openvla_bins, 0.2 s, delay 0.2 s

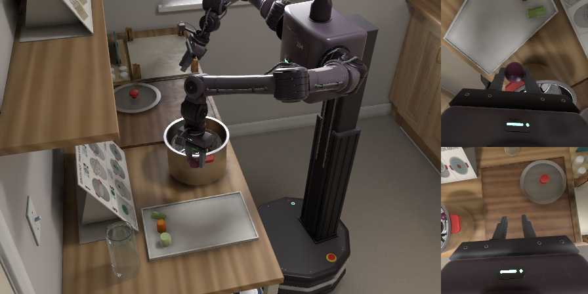R -151 -327 1969, -53 72 46, -21 -63 75, 31. L -82 46 1615, -1 77 64, -84 -36 41, 41. Base. Camera 1263, 1 -77 -64

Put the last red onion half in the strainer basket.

128 128 128 128 128 128 71 136 111 144 127 163 157 72 128 128 128
